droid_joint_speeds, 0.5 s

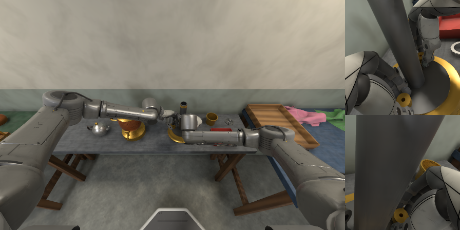R joints 51 35 -79 105 19 -95 137, 638 -116 55, 21 17 -96, 65 -76 1, 19, tips 15 32 135, 25 67 136, 7 69 136, -11 61 132. L joints 71 38 -96 93 69 -23 35, 637 -6 56, -20 -17 -96, -65 76 0, 19, tips 16 -34 134, 25 -68 136, 6 -70 136, -11 -65 131. Torso joints 705. Base. Head 0 46. Camera 137 0 685, 69 0 -72, 0 -100 0

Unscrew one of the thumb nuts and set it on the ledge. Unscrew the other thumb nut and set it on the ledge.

[0.05, 0.25, -0.16, 0.12, -0.09, 0.57, -0.40, 0.98, 0.000, 0.012, -0.005, -0.001, -0.009, -0.004, 0.000, -0.004, -0.001, 0.000, 0.000, 0.000, -0.48, -0.02, 0.50, 0.18, -1.04, -0.59, 1.01, 0.99, 0.002, -0.023, -0.007, -0.002, 0.011, -0.004, 0.000, 0.005, -0.004, 0.000, 0.000, 0.000, 0.001, 0.000, 0.000, 0.000, 0.00, 0.00]
